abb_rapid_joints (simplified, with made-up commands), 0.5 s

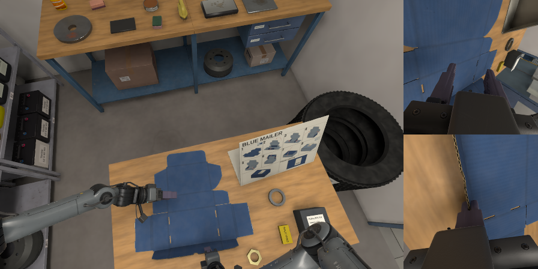R joints 25 18 -140 95 41 -62 -6, 45 -39 61, 29 22 -93, 91 23 34, 3. L joints 9 55 -71 95 -19 8 107, 248 151 119, 11 -75 -65, 15 -64 76, 50. Torso joints 750. Base. Camera 216 6 997, 36 4 -93, 11 -99 0
T_ROB_R: MoveAbsJ [25.0,18.1,-139.9,95.2,41.3,-62.4,-6.1], v10, fine, tool0;
T_ROB_R: g_MoveTo 3.0;
T_ROB_L: MoveAbsJ [9.3,55.0,-70.6,95.3,-18.7,8.3,107.3], v10, fine, tool0;
T_ROB_L: g_MoveTo 49.9;
Set_torso [750.3];
Set_base [0.0,0.0,0.0];

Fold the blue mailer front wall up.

T_ROB_R: MoveAbsJ [25.0,18.2,-139.8,95.1,41.2,-62.4,-6.0], v10, fine, tool0;
T_ROB_R: g_MoveTo 0.0;
T_ROB_L: MoveAbsJ [25.9,48.8,-76.0,65.9,-29.2,45.3,103.7], v300, fine, tool0;
